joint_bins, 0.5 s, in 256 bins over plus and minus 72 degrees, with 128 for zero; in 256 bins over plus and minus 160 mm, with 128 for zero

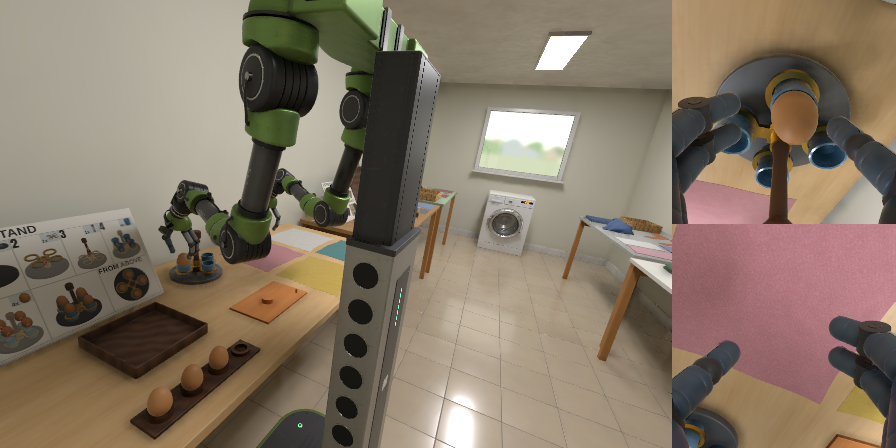R joints 23 11 98 31 -83 130, 555 -357 958, 0 0 -100, -86 -51 0, 61, tips 0 -39 145, 12 39 147, -12 38 146. L joints -19 11 95 -15 -67 -145, 583 59 941, 3 -14 -99, 98 21 0, 59, tips 0 39 145, 12 -38 146, -12 -37 146. Torso joints 728. Base. Camera -336 763 1381, 42 -87 -26, -88 -46 11

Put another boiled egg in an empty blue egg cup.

128 128 128 128 128 128 124 128 128 128 128 128 128 128 128 128 129 109 152 118 118 142 120 128 128 128 128 128 128 128 128 128 128 128 128 128
